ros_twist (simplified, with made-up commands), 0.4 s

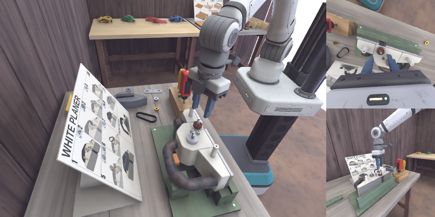R 486 422 198, 0 0 -100, -58 81 0, 41. Base. Camera 620 842 537, -3 -78 -63, -100 0 4

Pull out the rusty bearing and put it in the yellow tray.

twist: {linear: {x: 0.001, y: 0.000, z: -0.112}, angular: {x: 0.00, y: 0.00, z: 0.00}}
gripper: {position: 0.041}
cmd_vel: {linear: {x: 0.000, y: 0.000}, angular: {z: 0.000}}
